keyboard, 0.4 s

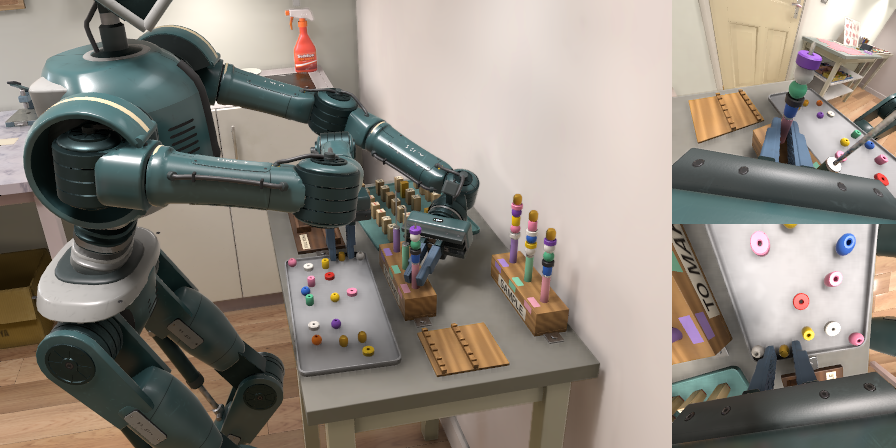R -27 655 1123, 0 100 0, -98 0 -18, 23. L 97 612 960, -47 34 -81, -86 0 50, 11. Base. Camera 1478, -3 47 88, 100 6 0

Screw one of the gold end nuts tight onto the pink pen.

R> f2 L> x10
